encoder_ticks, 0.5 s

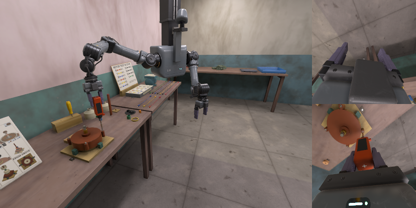R joints 23 117 -41 82 -67 31 69, 291 -735 1072, 18 2 -98, -11 99 0, 46. L joints 24 -10 -41 89 21 -115 25, 462 -46 867, 0 0 -100, 7 -100 0, 94. Torso joints 407. Base. Camera 1132 -845 1374, -79 48 -38, 53 85 -3
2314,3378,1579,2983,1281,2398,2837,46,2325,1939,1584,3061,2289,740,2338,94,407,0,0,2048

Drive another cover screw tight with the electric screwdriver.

2324,3370,1565,2992,1291,2386,2845,36,2325,1942,1584,3065,2289,738,2338,94,407,0,0,2048
